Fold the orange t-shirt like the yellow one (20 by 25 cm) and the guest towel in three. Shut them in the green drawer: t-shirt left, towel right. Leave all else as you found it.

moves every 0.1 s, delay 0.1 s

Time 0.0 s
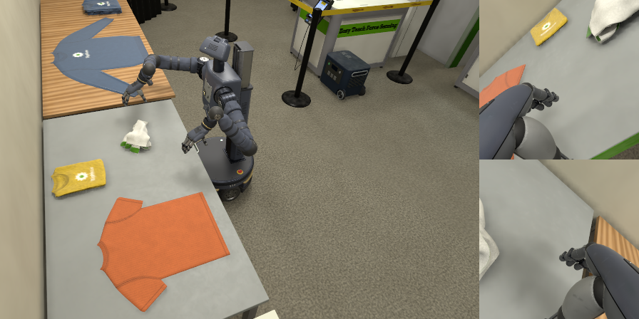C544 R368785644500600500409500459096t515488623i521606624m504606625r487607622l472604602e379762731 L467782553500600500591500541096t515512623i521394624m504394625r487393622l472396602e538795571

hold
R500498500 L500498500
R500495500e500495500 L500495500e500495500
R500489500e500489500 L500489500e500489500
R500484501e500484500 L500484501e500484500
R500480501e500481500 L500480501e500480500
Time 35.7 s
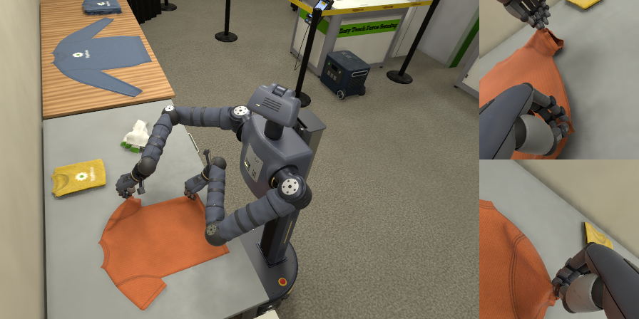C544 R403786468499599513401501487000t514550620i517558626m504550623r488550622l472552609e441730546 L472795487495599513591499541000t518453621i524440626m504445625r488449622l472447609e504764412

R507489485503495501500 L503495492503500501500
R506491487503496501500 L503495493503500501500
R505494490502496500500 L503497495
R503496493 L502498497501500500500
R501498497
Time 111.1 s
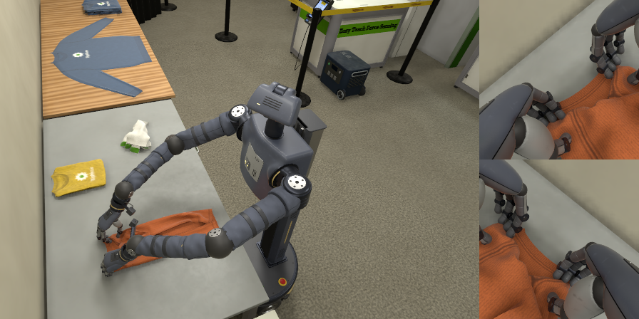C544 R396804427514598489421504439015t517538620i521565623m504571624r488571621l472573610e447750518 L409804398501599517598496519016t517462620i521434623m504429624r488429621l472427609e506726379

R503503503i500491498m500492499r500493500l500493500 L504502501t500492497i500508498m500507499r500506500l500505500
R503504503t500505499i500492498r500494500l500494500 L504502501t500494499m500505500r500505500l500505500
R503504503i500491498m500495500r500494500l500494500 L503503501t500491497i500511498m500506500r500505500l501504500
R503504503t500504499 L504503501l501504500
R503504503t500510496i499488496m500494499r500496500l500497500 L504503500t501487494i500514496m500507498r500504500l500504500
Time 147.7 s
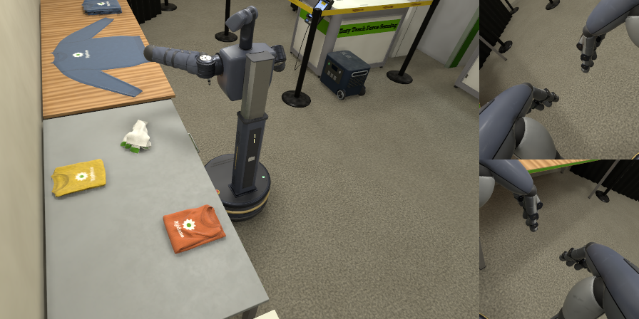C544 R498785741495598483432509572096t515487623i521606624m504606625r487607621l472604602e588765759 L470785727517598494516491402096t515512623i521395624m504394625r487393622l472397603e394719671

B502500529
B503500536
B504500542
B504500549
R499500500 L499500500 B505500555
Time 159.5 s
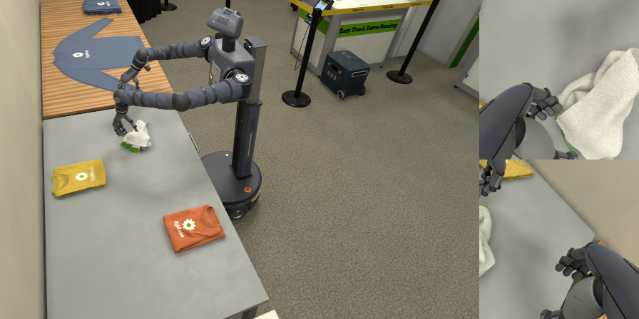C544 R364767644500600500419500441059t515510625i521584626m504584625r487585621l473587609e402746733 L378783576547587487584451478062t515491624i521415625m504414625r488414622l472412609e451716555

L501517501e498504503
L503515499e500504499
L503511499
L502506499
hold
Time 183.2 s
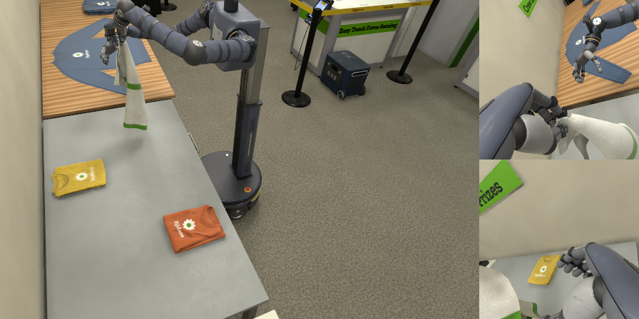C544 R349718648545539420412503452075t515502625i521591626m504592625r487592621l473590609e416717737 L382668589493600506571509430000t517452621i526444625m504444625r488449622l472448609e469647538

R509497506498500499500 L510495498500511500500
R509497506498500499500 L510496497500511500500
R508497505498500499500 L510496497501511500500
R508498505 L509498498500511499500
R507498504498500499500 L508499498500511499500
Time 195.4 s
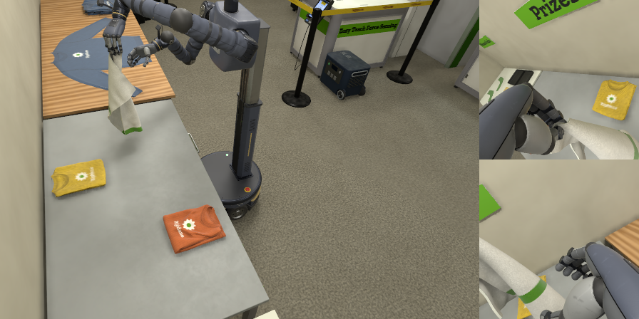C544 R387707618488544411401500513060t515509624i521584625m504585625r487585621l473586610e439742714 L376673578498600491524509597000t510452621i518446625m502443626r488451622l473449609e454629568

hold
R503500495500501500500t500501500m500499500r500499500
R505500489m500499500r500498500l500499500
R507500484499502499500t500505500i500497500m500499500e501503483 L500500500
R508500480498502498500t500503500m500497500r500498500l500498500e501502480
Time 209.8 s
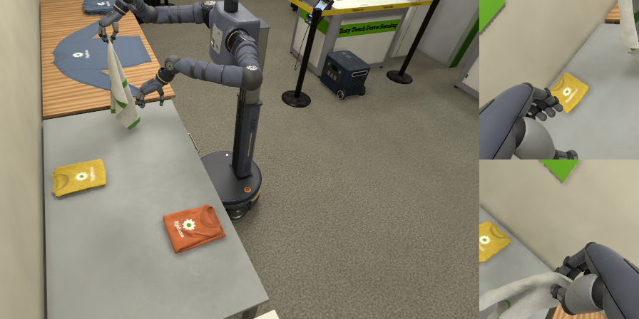C544 R363676609493600495417491445000t516546621i521558625m504558625r488553622l472554609e391674692 L423708537500600500600500508059t515490624i521416625m504416625r488416621l473413609e525658518

hold
hold
hold
hold
hold
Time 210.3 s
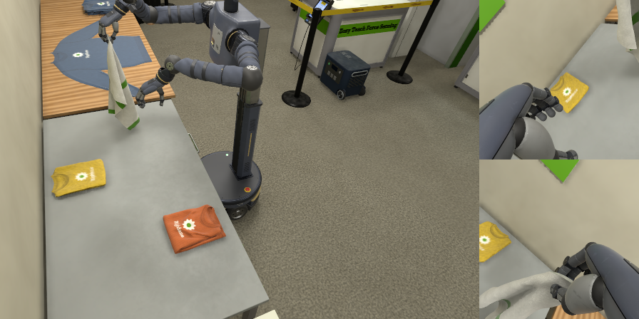C544 R363676609493600495417491445000t516546621i521558625m504558625r488553622l472554609e391674692 L423708537500600500600500508059t515490624i521416625m504416625r488416621l473413609e525658518

hold
hold
hold
hold
hold
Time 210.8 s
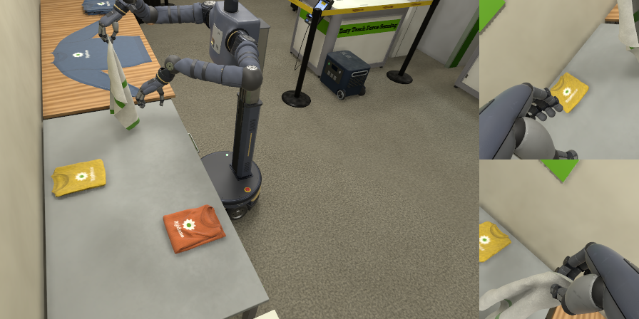C544 R363676609493600495417491445000t516546621i521558625m504558625r488553622l472554609e391674692 L423708537500600500600500508059t515490624i521416625m504416625r488416621l473413609e525658518

hold
hold
hold
hold
hold
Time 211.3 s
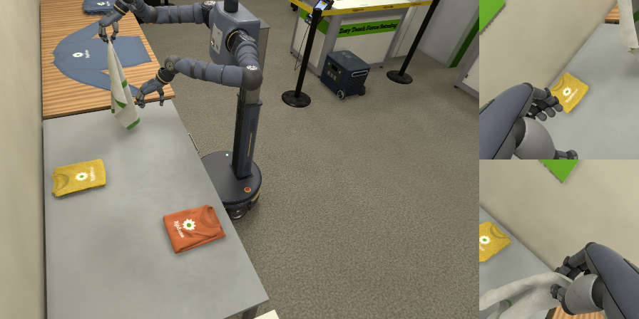C544 R363676609493600495417491445000t516546621i521558625m504558625r488553622l472554609e391674692 L423708537500600500600500508059t515490624i521416625m504416625r488416621l473413609e525658518

hold
hold
hold
hold
hold
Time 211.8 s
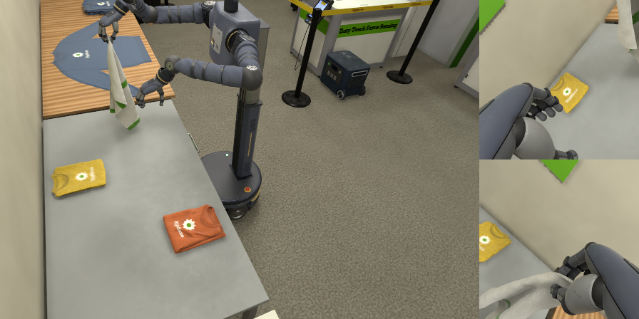C544 R363676609493600495417491445000t516546621i521558625m504558625r488553622l472554609e391674692 L423708537500600500600500508059t515490624i521416625m504416625r488416621l473413609e525658518

hold
hold
hold
hold
hold
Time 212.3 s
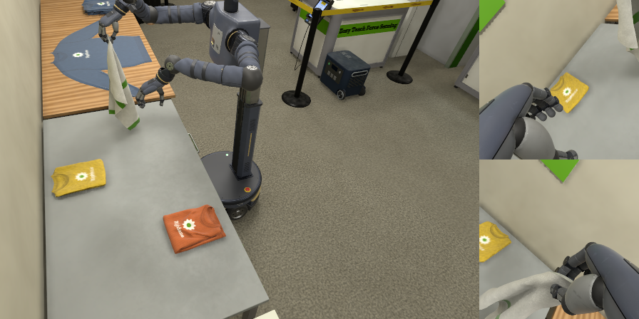C544 R363676609493600495417491445000t516546621i521558625m504558625r488553622l472554609e391674692 L423708537500600500600500508059t515490624i521416625m504416625r488416621l473413609e525658518

hold
hold
hold
hold
hold
hold
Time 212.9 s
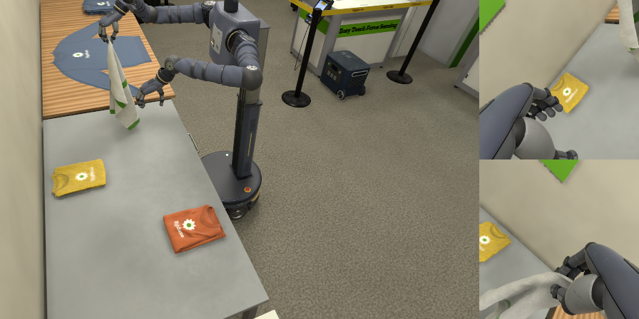C544 R363676609493600495417491445000t516546621i521558625m504558625r488553622l472554609e391674692 L423708537500600500600500508059t515490624i521416625m504416625r488416621l473413609e525658518

hold
hold
hold
hold
hold
R501499501500497500500 L500501501502500500500
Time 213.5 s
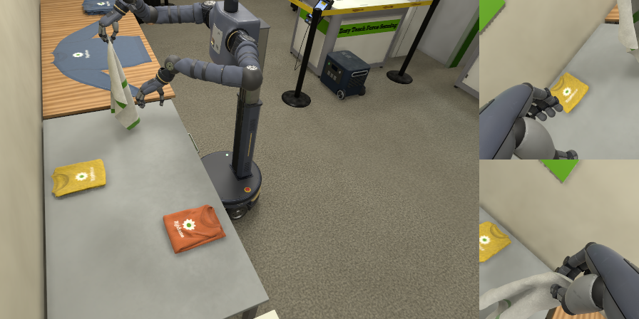C544 R363676609493600495417491445000t516546621i521558625m504558625r488553622l472554609e391674692 L423708537500600500600500508059t515490624i521416625m504416625r488416621l473413609e525658518

R502498502500495500500 L499502501503499500500
R503498502500493500500 L499502501504499500500
R503498503500491500500 L499502502505499500500
R503497504500488500500 L499503502506498501500
R505497504500487500500 L499504502507497501500
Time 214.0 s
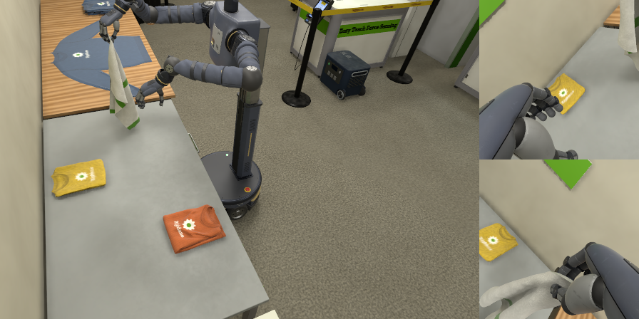C544 R365675610494600494424491435000t516546621i521558625m504558625r488553622l472554609e391675694 L423709537500600507600500509059t515490624i521416625m504416625r488416621l473413609e525659518

R506497504500486500500 L499505503508497501500
R505497504500485500500 L498505503508497501500
R505496504500485500500 L498505503508498501500
R505497504500485500500 L498505503508498501500
R505497505500485500500 L498505503508497501500
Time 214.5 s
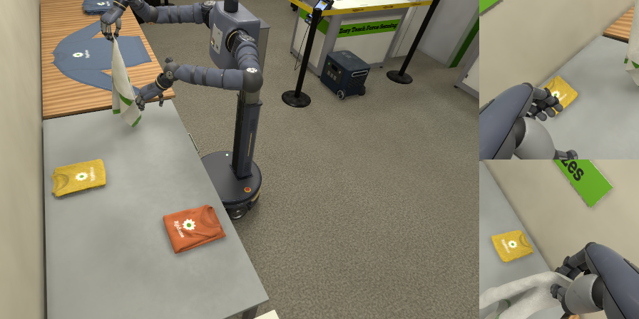C544 R367673611495600493444491417000t516546621i521558625m504558625r488553622l472554609e391676698 L422712539497598521599500514059t515490624i521416625m504416625r488416621l473413609e526661518

R505497505500485499500 L499505503508497502500
R505498505500486499500 L499505504508498502500
R505498504500486500500 L499505504508498501500
R505498504500485500500 L498505504508498501500
R505498504500485500500 L498505504508497502500
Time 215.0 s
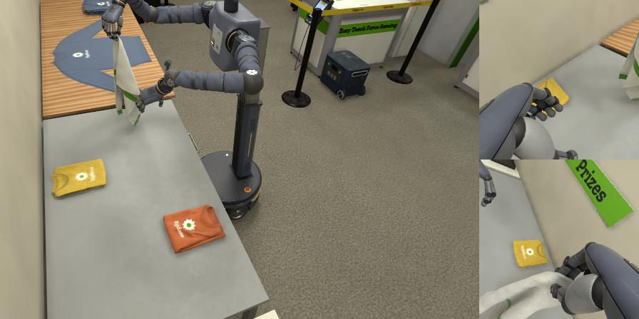C544 R370672614497600492468491406000t516547621i521558625m504557624r488553622l472554609e391677700 L421714542494593535598499518059t515490624i521416625m504416625r488416621l473413609e527663518

R505498504500485500500 L498505504508497502500
R506498504500485500500 L498505504508498501500
R506498505500485500500 L498505504508498501500
R506499505500485499500m501492497 L498505505508497502500
R505499505500485499500 L499506505508497502500
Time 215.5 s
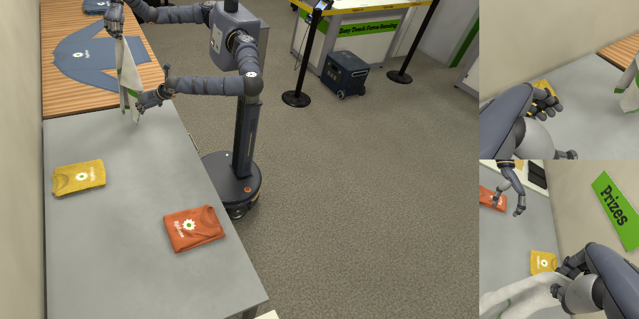C544 R373671616499600491496491400000t517547621i521558625m504557624r488552622l472554609e391678700 L419717545490587548597499523059t515490624i521416625m504416625r488416621l473413609e527665518

R505499505500485500500 L499506505508498502500e500501501
R505498505500485500500i499481492 L498506505508498503500
R506498505500486500500 L498505505508498503500
R506499505500486500500t502524487 L498506505508497502500
R505499505500485500500 L498505505508497502500
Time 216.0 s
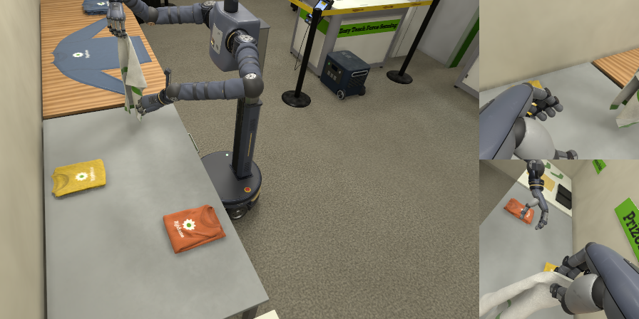C544 R376671619502600491522491403000t517547621i522557625m504557625r488552622l472554609e391677698 L418720548484578560596500527059t515490624i521416625m504416625r488416621l473413609e528666518

R505499504500485500500 L498506506508498503500
R505499504500485500500 L498506505508498503500
R505499504501485500500e500494495 L498506506508498502500
R505499503500485500500e499490498 L498505506508498502500
R505499502500485500500e499487500 L498505507508497503500
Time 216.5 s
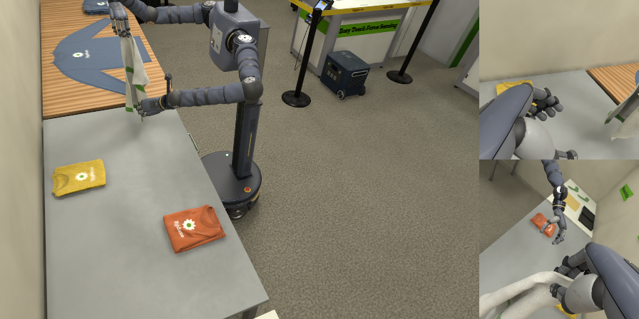C544 R379671621504600493548492413000t517547621i523558625m504557625r488552622l472554609e391676695 L417722551478568570595499531059t515490624i521416625m504416625r488416621l473413609e527670518

R505500503500485500500e499488499 L498505507508497503500
R505499503500485500500e499486498 L498505507507498503500
R504500502500486499500e500488498 L497505506507498503500t500498500i500501500m500501500r500501500l500501500
R504499502500486499500r500499500e500487498 L497505507507498502500t500499500
R504500502500485500500e500487496 L497506507507498502500r500502500l500502500
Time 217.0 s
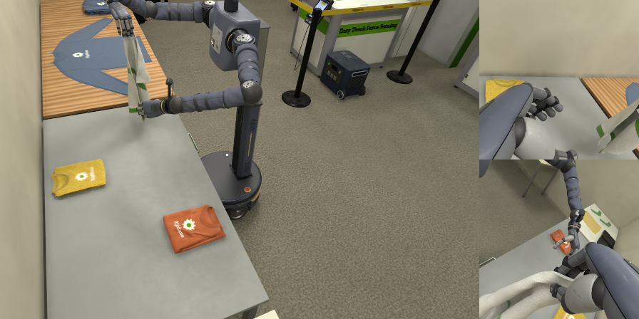C544 R381671622507600494570491429000t517547621i523558625m504557625r488552622l472554609e391669695 L415725555471556577594500535058t515489624i521417625m504417625r488416621l473414609e527674518

R504499502500485500500e501487496 L497505507507498503500t501495500i500503500m500502500
R504500501500485500500e501486494 L498505507507497503500t500498500m500502500r500502500l500502500
R504500501500486500500e501486494 L498505508507497503500t500495500i500503500
R504499502500487500500e502487494 L498505508507498503500t500501500i500501500r500502500l500502500e502519504
R503499502500488500500e502487494 L497504506506498503500t500496500i500502500m500502500l500501500e502518504
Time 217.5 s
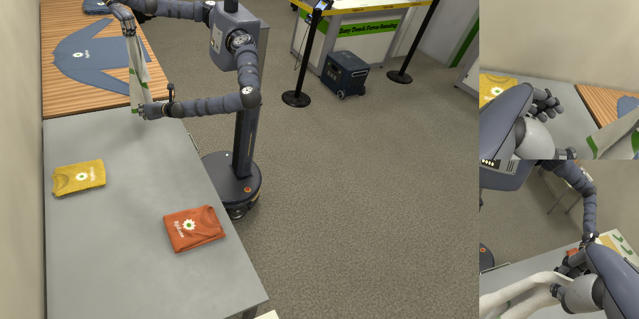C544 R383670623508600495586491450000t518547621i523558625m504556625r488552622l472554609e391662693 L413727559466545583592500539051t515485624i521420625m504419626r488418622l473417610e527681519

R502500501501490500500e502488495 L498503505505499502500t500500499i499500500m500501500e502515503
R501500501500492500500 L498502505504499501500t500501500i500501500m500502500r500501500e501512503
R501500501500494500500e501493497 L499502504503499501500t500502500m500501500
R501500501500496500500
hold
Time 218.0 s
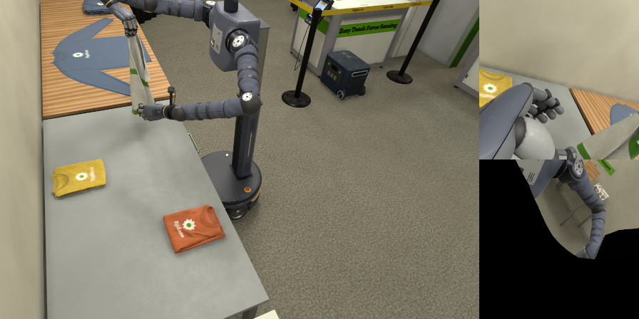C544 R384670623508600497593491464000t518547621i523558625m504556625r488552622l472554609e392657690 L412728561463537585591499540050t515486624i521421625m504421626r488420622l473418610e528688521

L500500500
hold
hold
hold
hold
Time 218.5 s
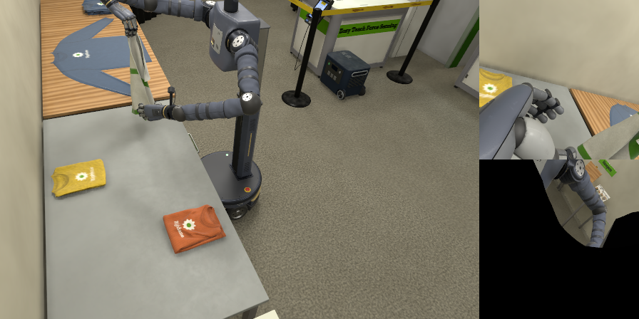C544 R384670623508600497593491465000t518547621i523558625m504556625r488552622l472554609e392657690 L412728561463537585591499541050t515486624i521421625m504421626r488420622l473418610e528689521

hold
hold
hold
hold
hold
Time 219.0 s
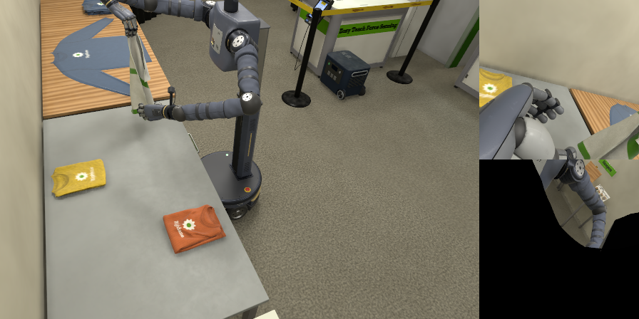C544 R384670623508600497593491465000t518547621i523558625m504556625r488552622l472554609e392657690 L412728561463537585591499541050t515486624i521421625m504421626r488420622l473418610e528689521

hold
hold
hold
hold
hold
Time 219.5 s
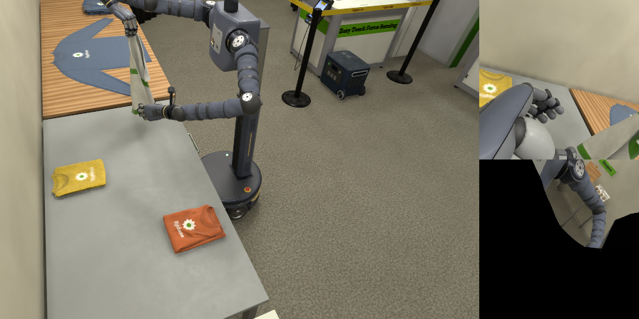C544 R384670623508600497593491465000t518547621i523558625m504556625r488552622l472554609e392657690 L412728561463537585591499541050t515486624i521421625m504421626r488420622l473418610e528689521

hold
L499499509l500501500
L497498518501499501500t500499500r500501500e498508502
L494497529503498502500m500501500e495513503
L492497536504498502500r500501500l500501500e490513503
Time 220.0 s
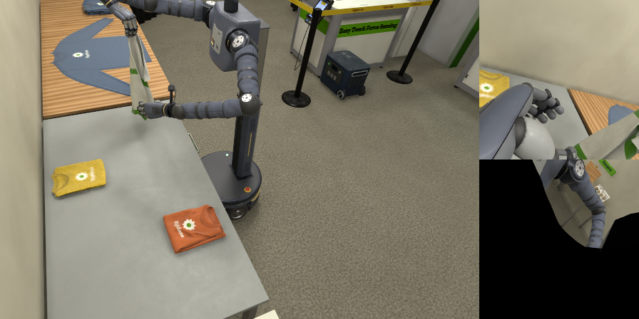C544 R384671623508600497593491465000t518547621i523558625m504556625r488552622l472554609e392657690 L411728566461536585591500541050t515486624i521421625m504421626r488421622l473419610e527690521

L492496539504498502500t500495500i500503500m500502500r500501500e486509502
L492496540503498502500t500498500i500502500r500501500l500501500
L492496539503498502500t500496500i500502500m500502500r500501500
L492497538503499502500t500499500m500501500r500501500l500501500e476502501
L493498531503499501500t500501500i500500501e478502502
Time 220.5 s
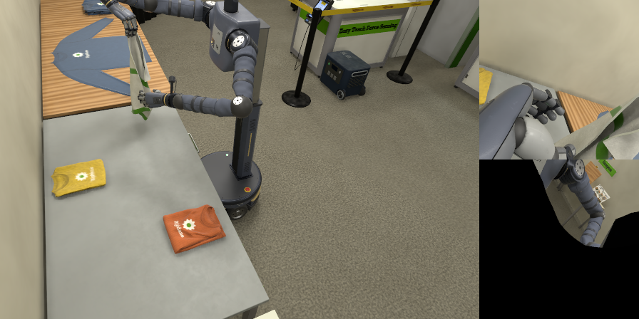C544 R384670623508600497593491465000t518547621i523558625m504556625r488552622l472554609e392657690 L406726586457529586589500545043t515482624i521424625m504423625r488422622l472420610e519694522

L495497523502499501500i500499500e484502502
L498499513e491501501
hold
hold
hold
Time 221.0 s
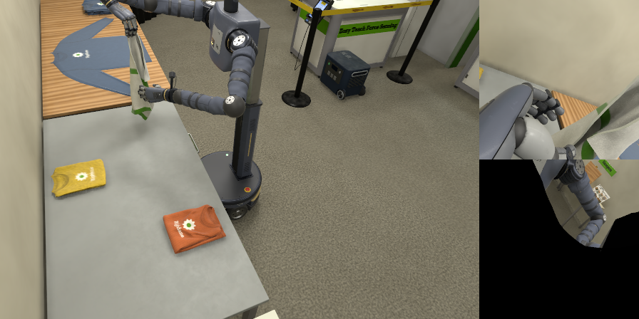C544 R384671623508600497593491465000t518547621i523558625m504556625r488552622l472554609e392657690 L405725595456526586589500545045t515483624i521423625m504423625r488422622l472420609e512695523

hold
L498498504500502500500r500501500l500501500
L496496508500504500500t500498500i500503500m500502500r500503500l500503500
L495495512499506499500t500495500i500502500e484489499
L494495515498507499500t500497500i500503500m500503500r500503500e479484498
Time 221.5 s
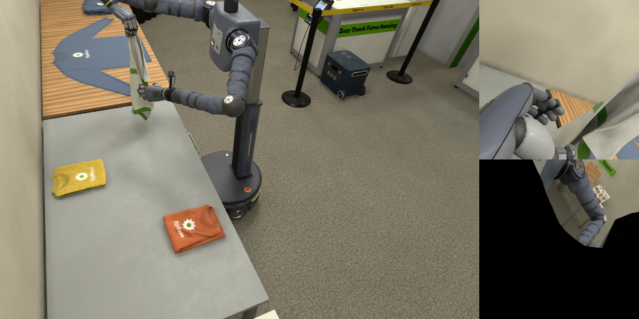C544 R384670623508600497593491465000t518547621i523558625m504556625r488552622l472554609e392657690 L404724597459526588591500542043t515482624i521424625m504425625r488424622l472422609e510695523

R500500500 L492494519498508499500t500496500i500502500r500502500l500502500
L491495521498508499500t501490498i500506499m500504499r500503500l500503500
L491495522498507499500t500499500i500501500m500501500
L492497523498505500500t500495500i500503500m500503500
L492499522499503500500t499503501i500500501m500501500
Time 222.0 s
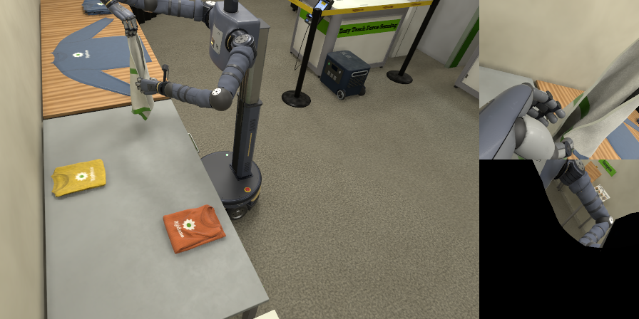C544 R384671623508600497593491465000t518547621i523558625m504556625r488552622l472554609e392657690 L400721608472530591596500529032t515475624i521428625m504428625r488428622l472426609e498688523

L493500522t500498500i500501500r500501500l500501500
L493501523t500503500
L494503523e476496510
L494504521
L495504518
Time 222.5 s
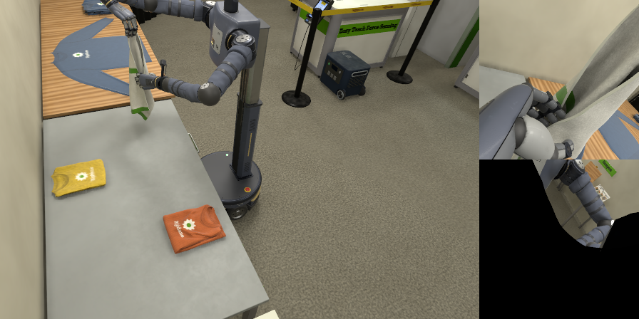C544 R384670623508600497593491465000t518547621i523558625m504556625r488552622l472554609e392657690 L396722620474530592596500527032t515477624i521430625m504429625r488429622l472427609e486686527

L496504514
L497503510
L499502505
hold
hold
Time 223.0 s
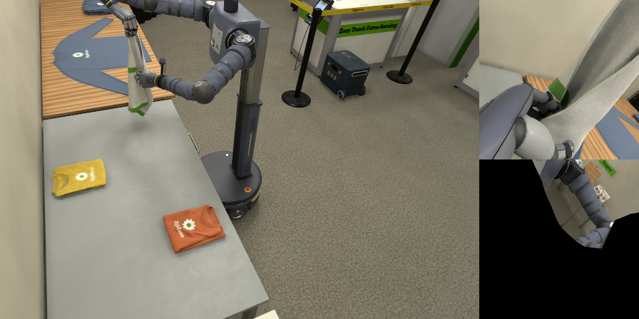C544 R384671623508600497593491465000t518547621i523558625m504556625r488552622l472554609e392657690 L394724625474530592596500528033t515477624i521430625m504429625r488429622l472427609e480686531

hold
hold
hold
Lt500497500i500503500m500503500r500503500l500503500
Lt500494499i500502500m500501500r500505500l500505500
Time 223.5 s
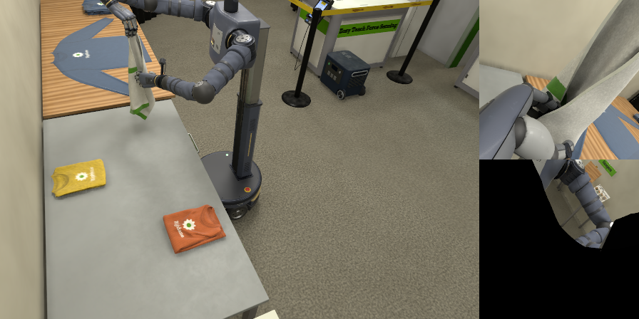C544 R384671623508600497593491465000t518547621i523558625m504556625r488552622l472554609e392657690 L394724625474531592596500528032t515477624i521430625m504430625r488429622l472427609e480686531

L499500500t500498500i500502500m500502500r500502500l500502500
Lt500494499i500503500r500504500l500504500
Lt501487497i500507499m500504499
Lt500499500i500501500m500501500r500504500l500504500
Lt500495499i500503499m500503499r500503500l500503500
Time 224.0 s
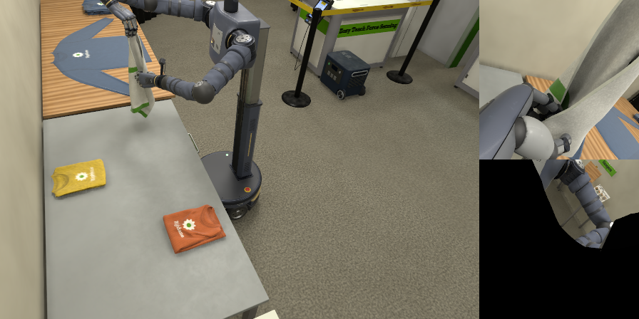C544 R384671623508600497593491465000t518547621i523558625m504556625r488552622l472554609e392657690 L394724625474531592596500528016t516465622i521436625m504434625r488435622l472433610e479686531

Lt501490497i500506498m500505499r500503500l500503500
Lt502479492i499512496m500507498
L499500500t502481492i499511497m500506498r500502500l501502500
Lt502482492i499511496m500506498r500502500l501502500
L499499501t503483492i500513496r500502500l500502500
